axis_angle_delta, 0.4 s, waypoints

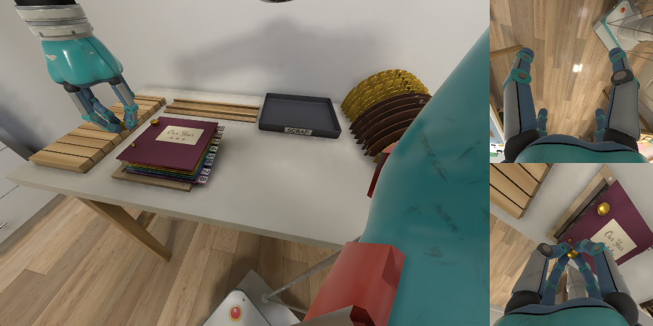R 479 -84 84, 0 0 -100, -86 -51 0, 13, tips 0 -12 123, 13 0 123, 0 15 123, -13 0 124. L 344 466 346, 0 1 -100, 0 -100 -1, 126, tips 0 73 123, 73 0 123, 0 -73 123, -73 0 123. Base. Head -45 46. Camera 133 -57 249, 49 -49 -72, -71 -71 0

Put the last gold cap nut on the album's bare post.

right position: 0.1 0.2 -0.5; rotation: 0.00 -0.50 0.86 0.9; gripper: 0.0; thumb: 0.0 0.9 -0.4; index: -1.1 0.2 -0.6; middle: -0.1 -1.3 -0.7; ring: 1.3 0.2 -0.6
left position: 0.0 0.0 0.0; rotation: -0.07 0.99 0.14 0.1
base: 0.0 0.0 0.0
head: 0.1 0.0
